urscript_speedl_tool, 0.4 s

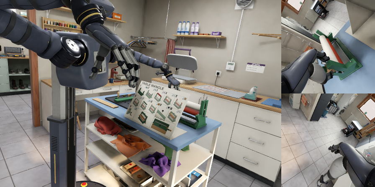R -64 83 463, 0 100 0, 96 0 -27, 96, tips 15 -12 123, 21 106 124, 4 106 125, -13 107 122, -28 104 102. L 292 318 1376, 15 98 12, -65 1 76, 24, tips 15 -30 123, 24 -69 125, 6 -69 125, -10 -43 56, -22 -41 51. Base. Camera 499, 2 24 97, 100 -10 0

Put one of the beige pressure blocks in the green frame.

speedl(in_tool([0.000, 0.000, 0.000, 0.00, 0.00, 0.00]), a=5) # right
rq_move(0) # right
set_thumb([0.000, 0.000, 0.000]) # right
set_index([0.000, 0.000, 0.000]) # right
set_middle([0.000, 0.000, 0.000]) # right
set_ring([0.000, 0.000, 0.000]) # right
set_little([0.000, 0.000, 0.000]) # right
speedl(in_tool([0.002, 0.000, 0.012, 0.00, 0.00, 0.00]), a=5) # left
rq_move(230) # left
set_thumb([-0.004, 0.030, 0.015]) # left
set_index([0.001, -0.015, 0.007]) # left
set_middle([0.002, -0.019, 0.008]) # left
set_ring([0.000, 0.000, 0.000]) # left
set_little([0.000, 0.000, 0.000]) # left
set_base([0.000, 0.000, 0.000])
